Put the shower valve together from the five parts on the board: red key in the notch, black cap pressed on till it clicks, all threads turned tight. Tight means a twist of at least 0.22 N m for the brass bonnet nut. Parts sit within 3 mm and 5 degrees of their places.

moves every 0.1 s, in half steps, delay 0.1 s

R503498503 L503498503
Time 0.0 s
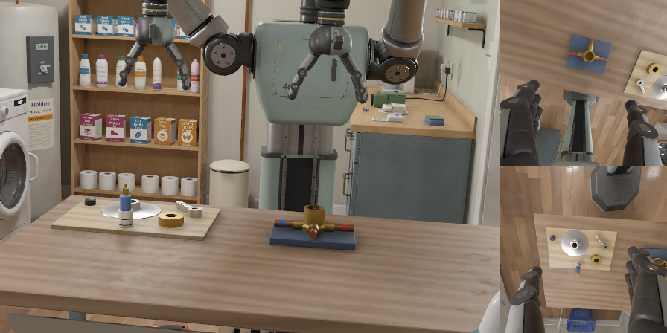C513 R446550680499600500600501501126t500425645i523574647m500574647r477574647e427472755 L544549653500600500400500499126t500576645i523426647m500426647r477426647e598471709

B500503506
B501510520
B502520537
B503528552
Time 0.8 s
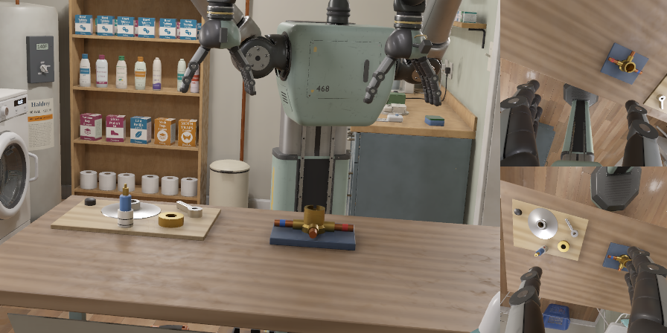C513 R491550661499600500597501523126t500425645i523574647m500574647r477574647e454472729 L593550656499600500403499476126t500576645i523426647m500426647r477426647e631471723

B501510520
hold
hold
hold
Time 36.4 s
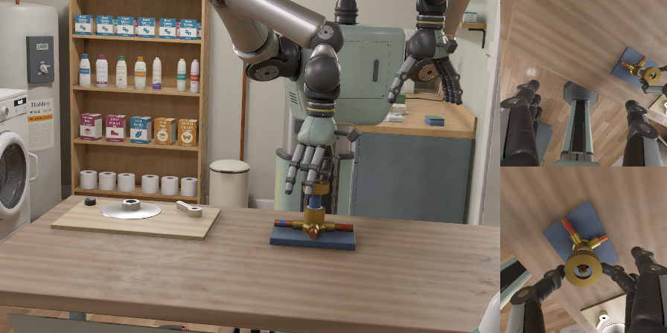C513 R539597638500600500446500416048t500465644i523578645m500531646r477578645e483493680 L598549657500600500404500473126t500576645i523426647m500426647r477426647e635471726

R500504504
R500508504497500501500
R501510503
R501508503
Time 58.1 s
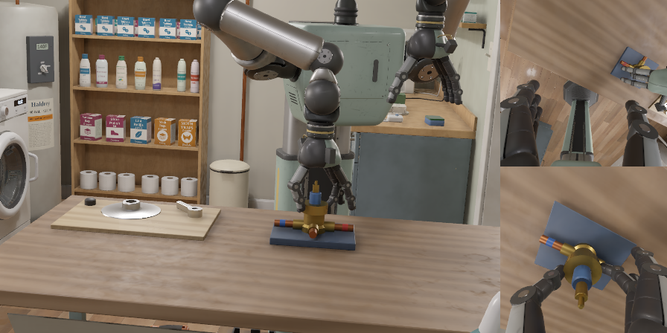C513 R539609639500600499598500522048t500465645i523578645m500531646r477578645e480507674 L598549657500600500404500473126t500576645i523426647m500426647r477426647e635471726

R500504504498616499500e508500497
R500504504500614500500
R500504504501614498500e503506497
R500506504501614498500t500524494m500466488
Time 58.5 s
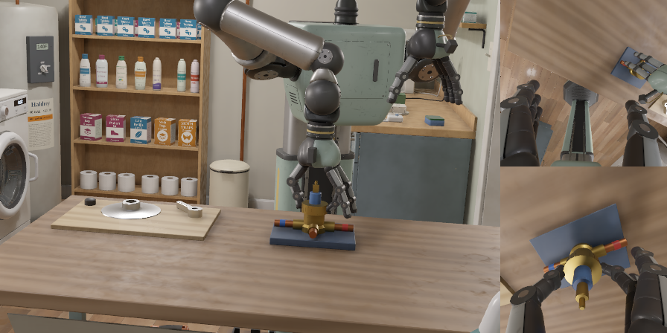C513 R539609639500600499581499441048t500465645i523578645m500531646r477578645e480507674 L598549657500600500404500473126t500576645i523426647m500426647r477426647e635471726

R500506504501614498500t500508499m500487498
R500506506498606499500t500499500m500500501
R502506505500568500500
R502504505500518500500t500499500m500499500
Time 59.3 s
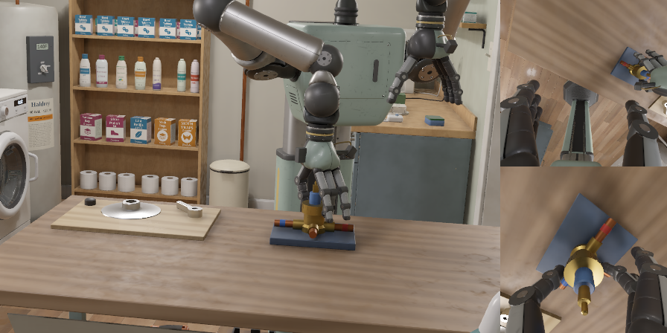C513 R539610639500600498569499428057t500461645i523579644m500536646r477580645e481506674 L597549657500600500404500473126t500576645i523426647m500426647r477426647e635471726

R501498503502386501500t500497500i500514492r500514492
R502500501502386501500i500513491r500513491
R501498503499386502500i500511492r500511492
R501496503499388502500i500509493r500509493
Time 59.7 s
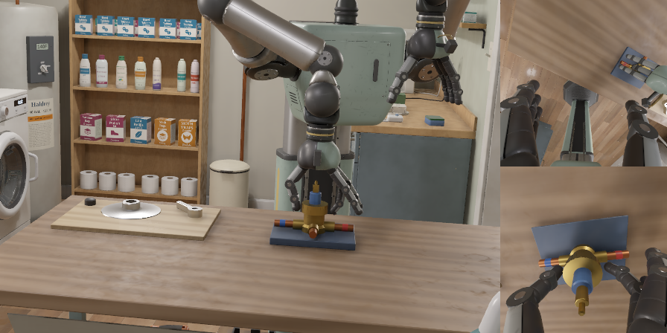C513 R539610639500600499600500495063t500459645i523594635m500540646r477595636e483503675 L598549657500600500404500473126t500576645i523426647m500426647r477426647e635471726

R501498503499388502500r500506495e514484503
R500498504501388503500i500503497e511492500
R500498504501388503500e509496499
R501498503502388501500e504498500
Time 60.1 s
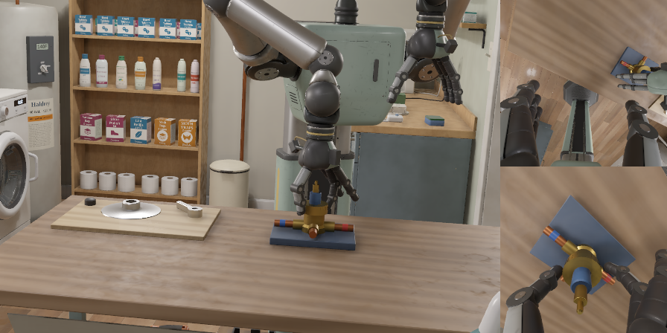C513 R539610639499600499563501578063t500459645i523602630m500540646r477602630e485498676 L598549657500600500404500473126t500576645i523426647m500426647r477426647e635471726

R501498503500386500500e503502499
R501498503500386500500e503502499
R500498504502388501500e508502497
R501498503504388501500e506504496
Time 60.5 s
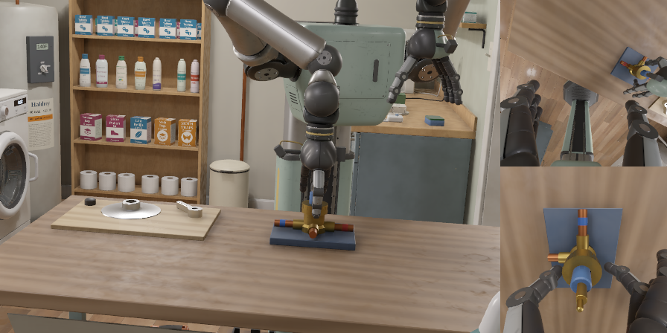C513 R539610639500600499484501599063t500459645i523602629m500540646r477602630e485498677 L598549657500600500404500473126t500576645i523426647m500426647r477426647e635471726

R499498502502386501500e504506495
R499498502500388500500e503504497
R501498503500388500500e503502497
R500498504500388500500t500502500m500498500e505502498
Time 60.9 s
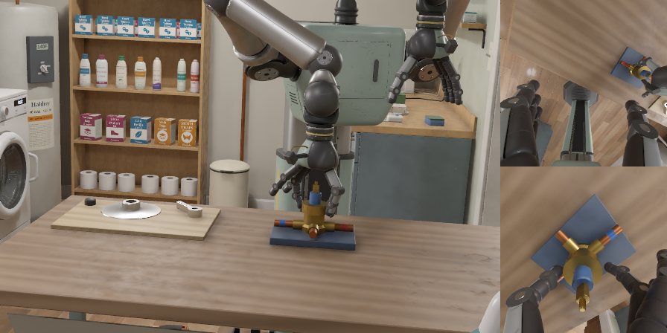C513 R539610639500600500415500552063t500459645i523602629m500540646r477602630e485499676 L598549657500600500404500473126t500576645i523426647m500426647r477426647e635471726

R501498503500388500500t500505500m500495500e503502497
R501498503501394498500t500509500m500491500e503502497
R501498503500434500500t500507500m500494500
R501498503500478500500t500508499i500500501m500488498r500499501
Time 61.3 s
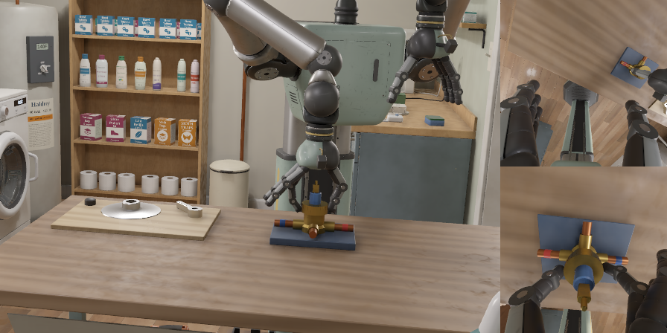C513 R539610639500600500401500487053t500464645i523602629m500535646r477602630e485498676 L598549657500600500404500473126t500576645i523426647m500426647r477426647e635471726

R501498503t500518496i500498502m500471492r500497503
R501498503500500500500t500529490i500494505m500456481r500494505
Rt500531489i500494505m500455479r500492506
R502496501500508500500t500533488i500494505m500454478r500494505
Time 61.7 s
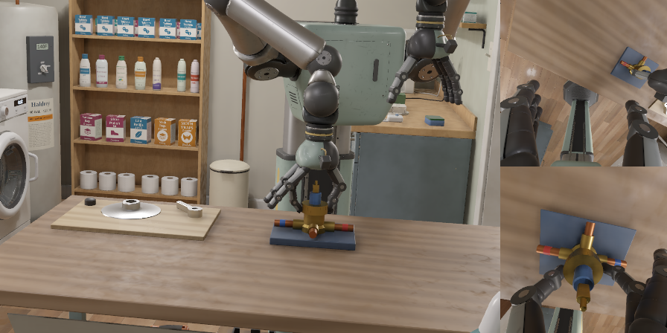C513 R539610639500600501401500483049t500466644i523599632m500532646r477598633e485498676 L597549657500600500404500473126t500576645i523426647m500426647r477426647e635471726

R503494499498548499500i500494505m500454479r500493505
R503492499497590501500t500532489i500493505r500493504e490520494
R503492499497610501500i500493504r500494504e490524492
R503492499498614499500t500531489i500493504r500494504e492522493
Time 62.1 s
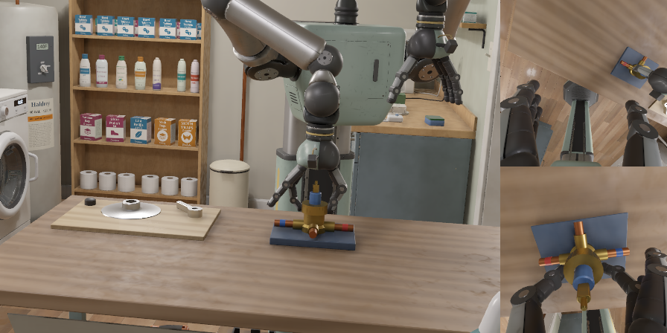C513 R539610639500600500404500527048t500466644i523592638m500532646r477589639e484500676 L598549657500600500404500473126t500576645i523426647m500426647r477426647e635471726

R503492499498616499500i500493504m500455480r500493504e492520493
R502492501498614499500i500493504r500496502e494522493
R502492501497616501500i500493504r500498501e494522493
R502492501499614502500i500494503r500498501e497520492
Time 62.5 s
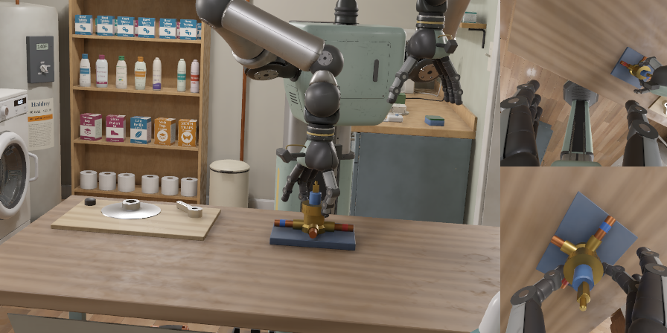C513 R540610639500600500466500594048t500466644i523582643m500532646r477583643e481506674 L598549657500600500404500473126t500576645i523426647m500426647r477426647e635471726

R502492501500614500500e503502497
R501492503498614499500e504496500
R501492503498612499500e499508497
R500492504500614500500e503500499
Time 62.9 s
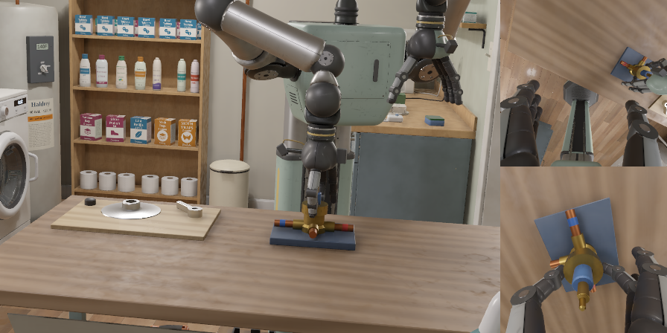C513 R540610639500600500540500592048t500466644i523579645m500532646r477581644e481507674 L598549657500600500404500473126t500576645i523426647m500426647r477426647e635471726

R500492504500612500500e507498499
R502492505499612502500e505502498
R502492505499614502500e507498499
R502492505500614500500
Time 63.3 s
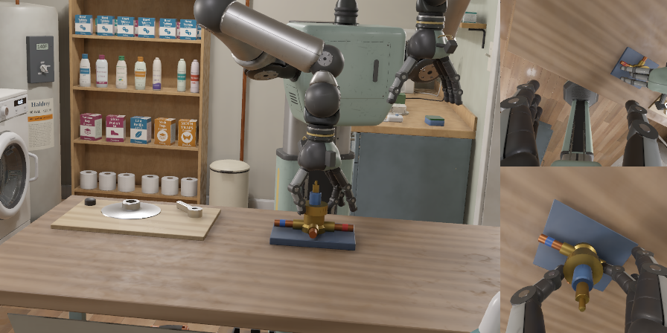C513 R539610638500600500598500521048t500466644i523579645m500532646r477581644e481507674 L597549657500600500404500473126t500576645i523426647m500426647r477426647e635471726

R504492506500612500500e507496499
R504492506499614502500e507496499
R504492506499614502500e505502498
R504492506500612500500t500524494i500499500m500465488r500499500e507498499
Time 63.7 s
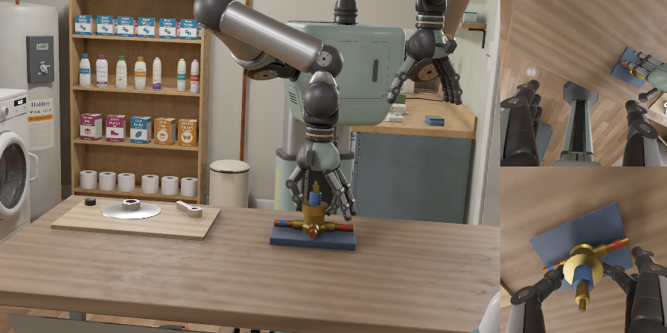C513 R539610638500600500580500440048t500466644i523579645m500532646r477581644e481507674 L597549657500600500404500473126t500576645i523426647m500426647r477426647e635471726

R507492505500612500500t500508499m500487498
R507492505500606500500t500499500i500501500m500500501r500501500
R507494505500566500500i500501500m500501500r500501500
R505496504500516500500t500500499
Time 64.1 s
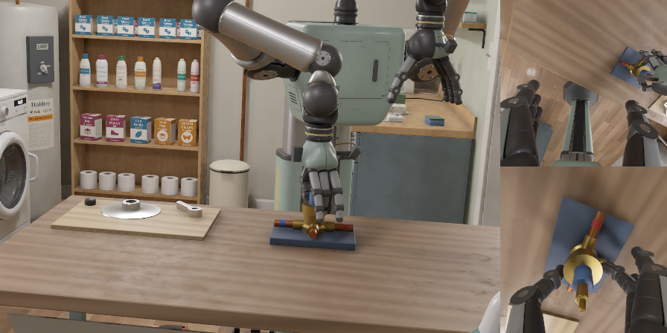C513 R539610638500600500525500403052t500464645i523579645m500534647r477582644e480508674 L597549657500600500404500473126t500576645i523426647m500426647r477426647e635471726

R504498501500456500500m500500499
R502498501500410500500t500498500m500502500
R501498503500390500500t500496500i500508496m500505500r500507496e514484502
R501498503500388500500t500495500i500514492m500505500r500512493
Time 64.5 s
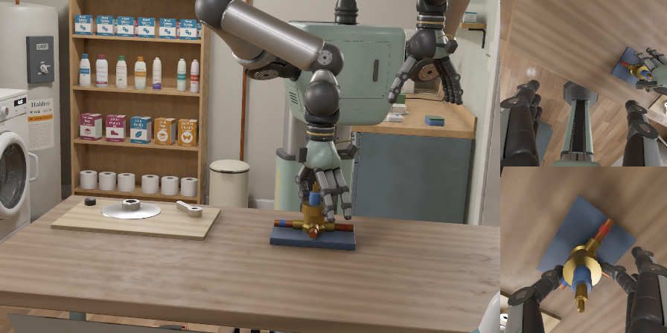C513 R540610638500600500570500428057t500461644i523580644m500536647r477583643e482505674 L598549657500600500404500473126t500576645i523426647m500426647r477426647e635471726

R501498503500388500500i500517489r500515490
R501498503500388500500t500499500i500513491r500513490e516484502
R502496505500386500500i500511492
R502498505500388500500r500507494
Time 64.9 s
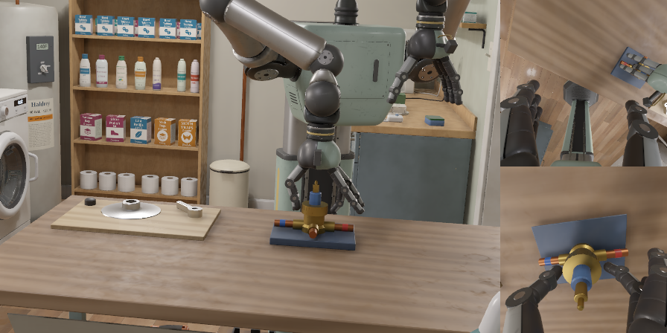C513 R540610639500600500600500505063t500458644i523598633m500539646r477596635e484501676 L598549657500600500404500473126t500576645i523426647m500426647r477426647e635471726

R501498503500388500500i500504497e513488501
R501498503500386500500r500506495e505500498
R501498503500388500500i500501499e503502497
R500498504500386500500e504500500
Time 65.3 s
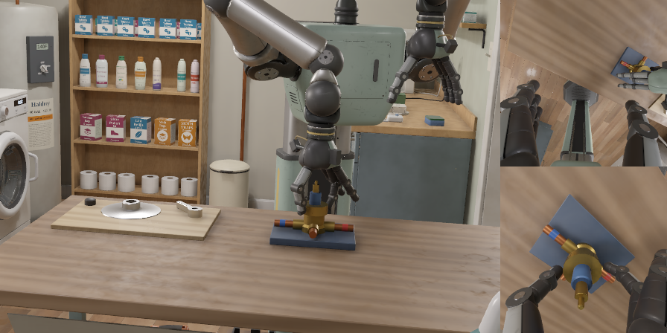C513 R540610639500600500563500578063t500459644i523602630m500539646r477601631e485499676 L598549657500600500404500473126t500576645i523426647m500426647r477426647e635471726

R500498504500386500500e504500500
R501496503500388500500e503502497
R501496503500388500500e503502497
R501498503500386500500e503502497
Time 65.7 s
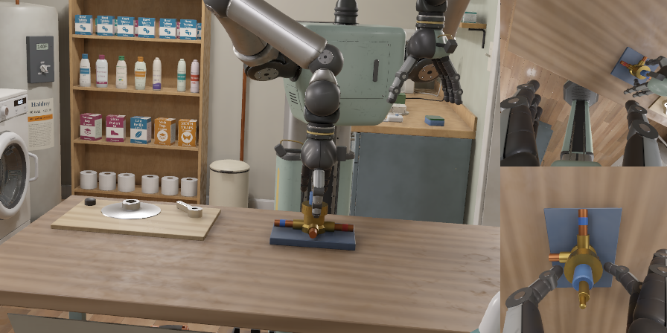C513 R539609639500600500494500600063t500459644i523601630m500539646r477602629e485499676 L598549657500600500404500473126t500576645i523426647m500426647r477426647e635471726

R501500503500386500500e505500498
R501498503500386500500e503500499
R500498504500388500500e503502499
R499496504500388500500t500502500m500498500e503502499
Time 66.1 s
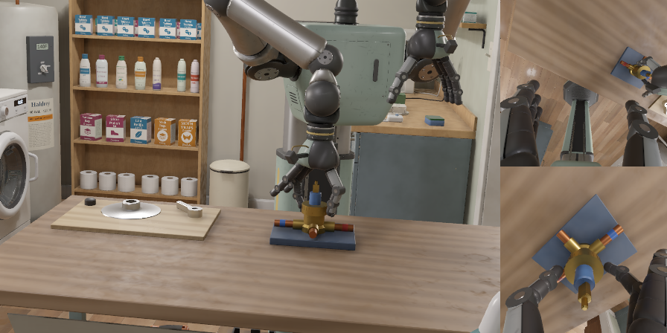C513 R539610639500600500421500561063t500459644i523601630m500539646r477602629e485498676 L598549657500600500404500473126t500576645i523426647m500426647r477426647e635471726

R499498502500388500500t500505500m500495500e503502497
R501498503500396500500t500508500m500491500e505502498
R501498503500434500500t500510500m500495500
R501498503500474500500t500505500m500499500
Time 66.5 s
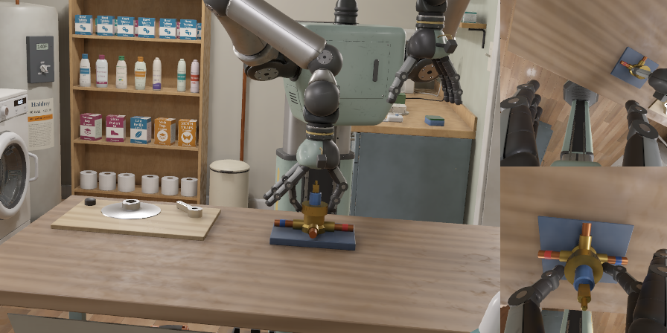C513 R539610639500600500401500485052t500464645i523601630m500534647r477602629e485498677 L598549657500600500404500473126t500576645i523426647m500426647r477426647e635471726

Rt500504500i500501499m500491499
Rt500516497i500498501m500472492r500497502
Rt500527492i500495504m500456482r500494505
Rt500531489i500494505m500453478r500494505
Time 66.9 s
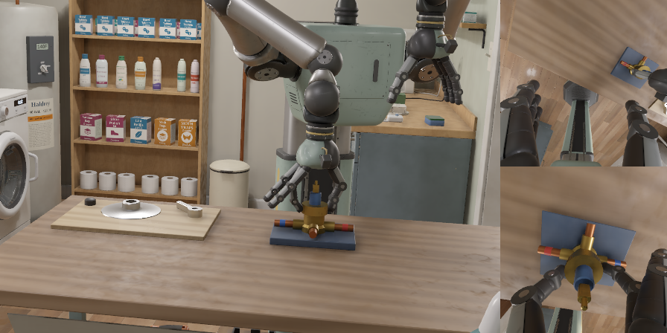C513 R539610639500600500401500483049t500466645i523597634m500532646r477599632e485498677 L598549657500600500404500473126t500576645i523426647m500426647r477426647e635471726

R503498503500526500500t500533488i500495504m500453478r500494505
R503498503499572502500t500532489i500496503m500454479r500494505e495518491
R503498503497604501500t500530490m500455480r500493505
R503498503498612499500i500497502m500456480r500494504
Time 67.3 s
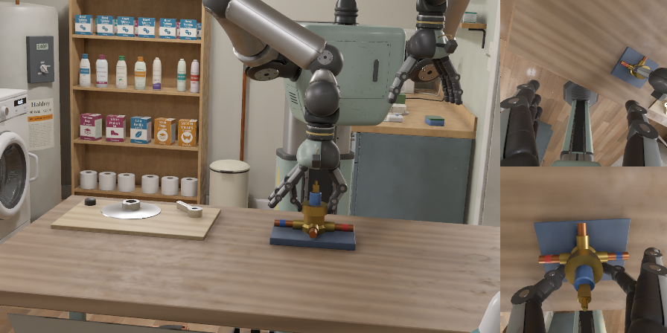C513 R539610639500600500404500528048t500466644i523591638m500532646r477592638e484501676 L598549657500600500404500473126t500576645i523426647m500426647r477426647e635471726

R502498505500614500500e490526492
R503498503500614500500t500529491m500457482r500496502
R503498503500612500500i500499501r500496502
R505498504498614499500i500498501r500496502e495522491
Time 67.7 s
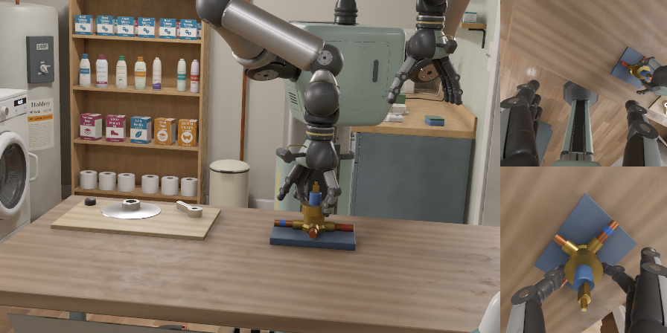C513 R539610639500600500458500591048t500466644i523589640m500532646r477586641e482505675 L597549657500600500404500473126t500576645i523426647m500426647r477426647e635471726

R505498504498614499500t500528491i500499501r500495503
R503498503500614500500e506504496
R505498504500612500500
R505498504500612500500e507500499
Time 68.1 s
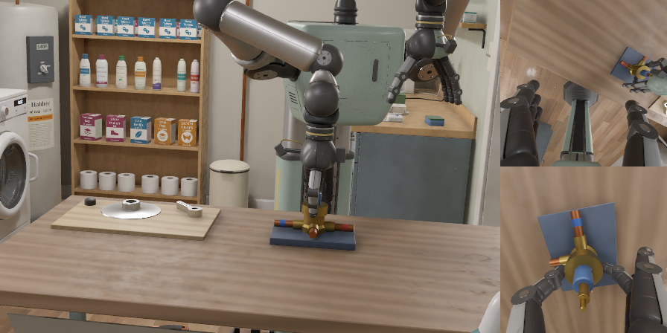C513 R539610639500600500541500591048t500466645i523587642m500532646r477582644e481507674 L597549657500600500404500473126t500576645i523426647m500426647r477426647e635471726

R503498503498612499500
R504498501498612499500
R504498501500612500500e508498497
R504498501500612500500
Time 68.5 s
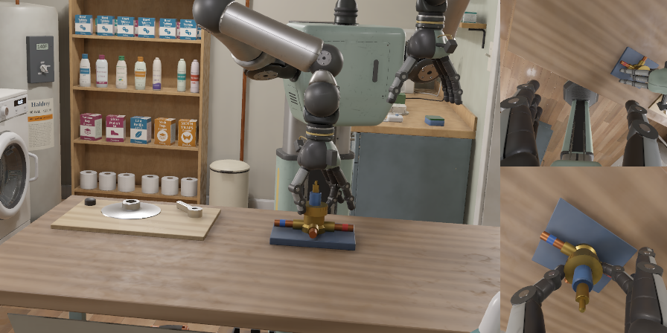C513 R539610639500600500595500530048t500466645i523587641m500532646r477581644e481507674 L597549657500600500404500473126t500576645i523426647m500426647r477426647e635471726

R504498501499612502500e507496499
R504498501498614499500
R504498501498614499500
R503498503500614500500e505500498
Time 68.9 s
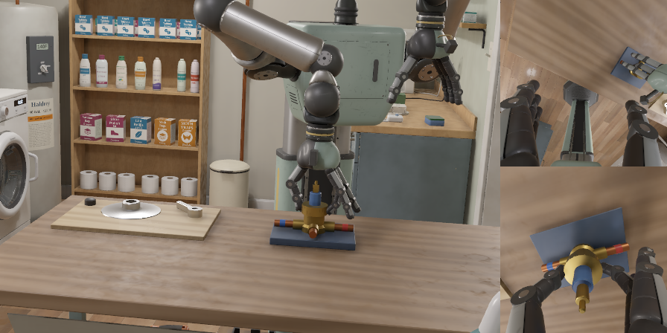C513 R539610639500600500585500448048t500466645i523587641m500531646r477581644e480508674 L598549657500600500404500473126t500576645i523426647m500426647r477426647e635471726

R503498503500612500500t500515497m500477494
R503498503499612502500t500499500i500501500m500499500
R503498503500588500500m500501500
R503498503500540500500
